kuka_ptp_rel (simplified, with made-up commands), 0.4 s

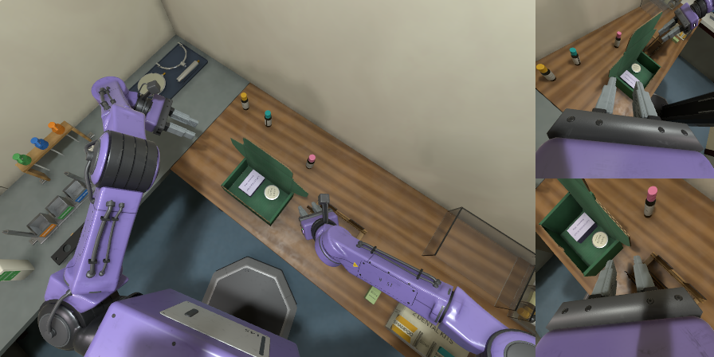R joints 107 52 51 130 34 46 51, 457 -96 154, 47 37 -80, 61 -79 -2, 32. L joints 119 -7 -48 88 134 -128 89, 538 302 271, 15 -80 -58, -96 -25 11, 32. Torso joints 816. Base. Camera 274 -57 958, 28 13 -95, 36 -93 -3

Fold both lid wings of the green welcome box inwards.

R: PTP_REL {A1 7.74, A2 -0.64, A3 -7.20, A4 -6.60, A5 35.61, A6 -15.24, A7 -37.91}
L: PTP_REL {A1 -9.31, A2 -1.71, A3 -1.94, A4 -14.96, A5 -2.24, A6 1.48, A7 -3.94}
